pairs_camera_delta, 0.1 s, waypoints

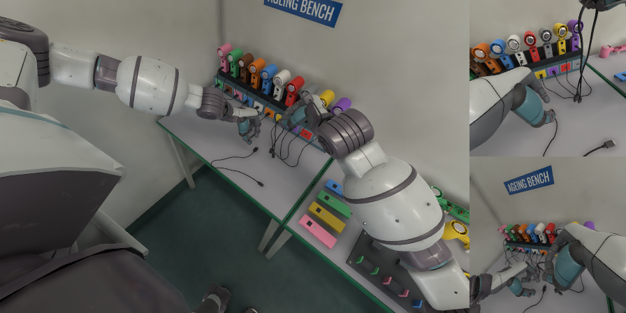R 160 -128 650, -56 5 83, 61 -66 45, 0, tips 24 45 133, 28 61 134, 9 56 79. L 72 -79 822, 28 70 66, -63 65 -42, 12, tips 21 -35 153, 23 -81 155, 9 -55 93. Base. Camera 743, 0 -57 -82

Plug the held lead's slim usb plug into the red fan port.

R: position x=-1 y=-1 z=-3 rotation rx=-2.0 ry=+2.7 rz=-3.1 grip=+1 thumb thumb_x=+2 thumb_y=+10 thumb_z=-4 index index_x=+2 index_y=-8 index_z=-6 middle middle_x=+0 middle_y=+0 middle_z=+0 | L: position x=+0 y=+0 z=+1 rotation rx=-0.1 ry=+0.4 rz=-0.7 grip=+1 thumb thumb_x=+0 thumb_y=+0 thumb_z=+1 index index_x=-1 index_y=+0 index_z=+0 middle middle_x=+0 middle_y=+0 middle_z=+0 | base forward=+0 left=+0 turn_left=+0.0
